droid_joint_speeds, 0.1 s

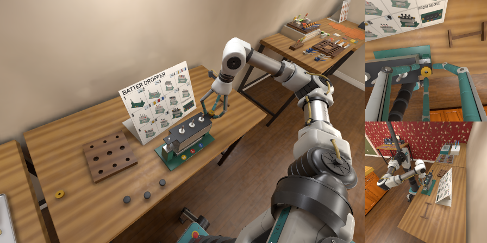R joints 88 78 -74 110 -87 101 -14, 415 -366 1049, 0 0 -100, -70 -71 0, 41, tips 0 -27 199, 23 13 199, -23 13 199. Torso joints 380. Base. Camera 216 175 1627, 34 -53 -78, -73 -67 13

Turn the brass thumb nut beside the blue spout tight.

[-0.08, -0.02, 0.10, 0.00, -0.04, 0.03, -2.21, 0.77, 0.000, 0.000, 0.000, 0.000, 0.000, 0.000, 0.000, 0.000, 0.000, 0.000, 0.000, 0.000, 0.00]
